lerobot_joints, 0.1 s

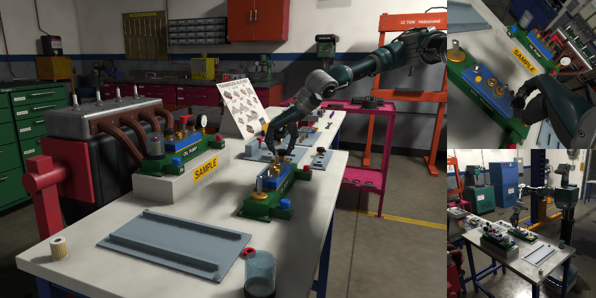R joints 106 75 -124 116 -121 41 -137, 506 -272 107, 0 -1 -100, 97 22 -1, 22, tips 15 26 124, 24 63 125, 7 63 125, -10 40 61, -21 40 55. Torso joints 730. Base. Camera 268 651 392, 41 -87 -28, -91 -42 -1
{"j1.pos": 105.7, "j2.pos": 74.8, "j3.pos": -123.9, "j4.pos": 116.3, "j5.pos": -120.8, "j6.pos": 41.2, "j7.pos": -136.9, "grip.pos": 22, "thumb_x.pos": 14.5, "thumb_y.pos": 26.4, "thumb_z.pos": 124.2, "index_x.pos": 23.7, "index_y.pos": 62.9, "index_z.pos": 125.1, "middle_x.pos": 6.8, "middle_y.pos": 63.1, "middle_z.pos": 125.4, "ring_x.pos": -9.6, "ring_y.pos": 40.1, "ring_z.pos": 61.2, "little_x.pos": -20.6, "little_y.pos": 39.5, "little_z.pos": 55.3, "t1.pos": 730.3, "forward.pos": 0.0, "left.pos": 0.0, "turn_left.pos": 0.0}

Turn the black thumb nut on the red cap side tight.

{"j1.pos": 98.1, "j2.pos": 72.0, "j3.pos": -115.6, "j4.pos": 120.4, "j5.pos": -133.9, "j6.pos": 57.7, "j7.pos": -106.9, "grip.pos": 6, "thumb_x.pos": 16.5, "thumb_y.pos": 41.4, "thumb_z.pos": 120.2, "index_x.pos": 22.7, "index_y.pos": 54.9, "index_z.pos": 123.1, "middle_x.pos": 5.8, "middle_y.pos": 54.1, "middle_z.pos": 122.4, "ring_x.pos": -9.6, "ring_y.pos": 40.1, "ring_z.pos": 58.2, "little_x.pos": -20.6, "little_y.pos": 39.5, "little_z.pos": 53.3, "t1.pos": 729.3, "forward.pos": -0.1, "left.pos": 0.0, "turn_left.pos": 0.0}
